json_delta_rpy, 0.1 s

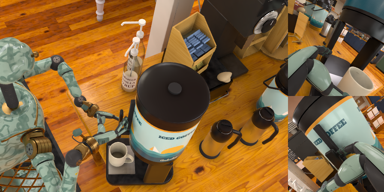R 332 -291 1303, 61 79 -9, 79 -62 0, 81, tips 13 -10 103, 18 89 104, 3 90 105. L 390 -218 1019, -17 -94 -29, -98 17 0, 81, tips 13 25 94, 18 -104 95, 3 -104 96. Camera -2 -795 2337, 39 42 -82, 84 -52 13

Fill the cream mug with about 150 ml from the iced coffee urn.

{"right": {"position": {"x": 0.6, "y": 1.1, "z": -0.2}}, "left": {"position": {"x": -0.9, "y": 2.3, "z": 12.2}, "rotation": {"roll": 3.8, "pitch": -0.6, "yaw": 0.2}}}
